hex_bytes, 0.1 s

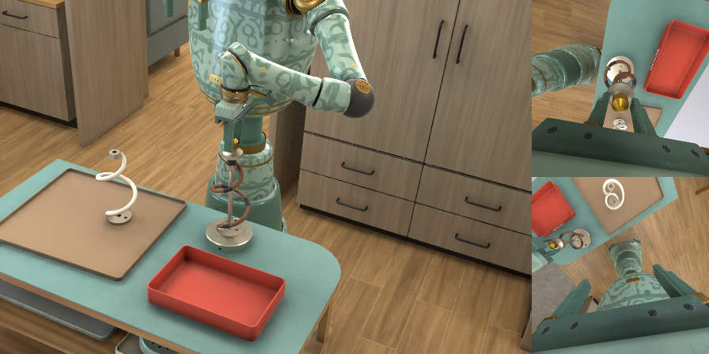R -167 590 1632, 0 100 0, -75 0 66, 110. L -31 814 1409, -1 100 0, -40 -1 -92, 37. Base. Camera 1108, 3 54 84, 100 -6 0

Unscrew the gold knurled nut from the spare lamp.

8008008008008008000008007FB8047FC8007E4A86800800800
